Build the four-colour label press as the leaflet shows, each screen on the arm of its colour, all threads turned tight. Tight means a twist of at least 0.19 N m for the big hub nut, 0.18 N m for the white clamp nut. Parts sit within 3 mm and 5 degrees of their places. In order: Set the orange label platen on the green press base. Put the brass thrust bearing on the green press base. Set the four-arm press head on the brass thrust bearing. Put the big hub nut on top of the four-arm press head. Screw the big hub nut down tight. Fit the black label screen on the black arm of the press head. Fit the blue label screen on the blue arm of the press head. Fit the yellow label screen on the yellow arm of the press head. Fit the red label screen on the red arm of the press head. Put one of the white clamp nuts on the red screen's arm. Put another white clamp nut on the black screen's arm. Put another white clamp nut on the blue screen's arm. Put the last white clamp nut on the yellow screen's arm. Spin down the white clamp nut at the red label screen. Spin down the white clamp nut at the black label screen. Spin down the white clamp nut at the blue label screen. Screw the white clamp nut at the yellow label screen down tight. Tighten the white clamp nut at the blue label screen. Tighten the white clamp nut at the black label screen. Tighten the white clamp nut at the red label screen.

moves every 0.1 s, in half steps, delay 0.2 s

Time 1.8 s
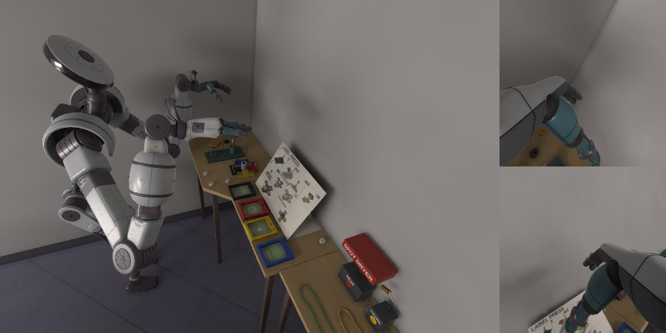C538 R487614456562551559578464449119t521486652i530630654m506630655e408694378 L465649621584548476471503404119t521513652i530370654m506370654e376733595

R500456500e494464517 L498458500e490450466
R500460502e489466519 L500462500e489450464
R502468500e487472522 L502470500500498502500e485452460
R504478501500502502500e483478524 L502478500e480456457
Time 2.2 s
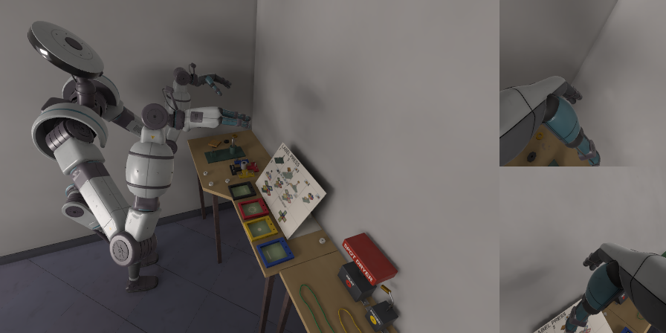C538 R486605456562551559578464449119t521486652i530630654m506630655e406687382 L465640621585547475471503404119t521513652i530370654m506370654e374723588

R506492501499500504500e483490524 L504494501499500504500e480468457
R508506503e491502521 L504510501e489486464
R508512503e500508512 L504514501e499500480
Re505504505 Le505502495
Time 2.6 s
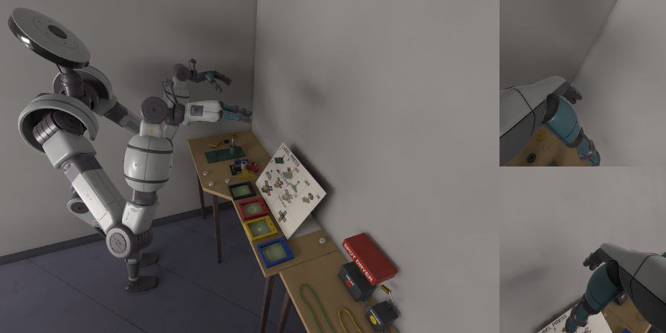C538 R487603456561552559579465449119t521486652i530630654m506630655e403684387 L466637621584549475471502404119t521514652i530370654m506370654e370716580

hold
L498490500
hold
B500499500
